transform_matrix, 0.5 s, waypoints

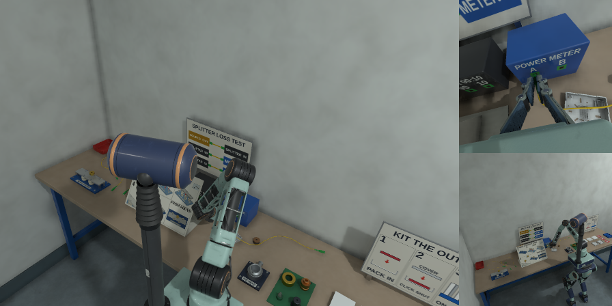R 544 254 866, 77 0 -64, -1 -100 -1, 9. Base. Camera -496 -318 1977, 74 41 -53, 52 -85 8
matrix: 0.636 -0.006 0.772 0.544 -0.008 -1.000 -0.001 0.254 0.772 -0.006 -0.636 0.866; gripper: 0.009
base: 0.000 0.000 0.000

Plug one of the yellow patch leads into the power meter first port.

matrix: 0.633 -0.005 0.774 0.555 -0.008 -1.000 0.000 0.254 0.774 -0.007 -0.633 0.867; gripper: 0.000
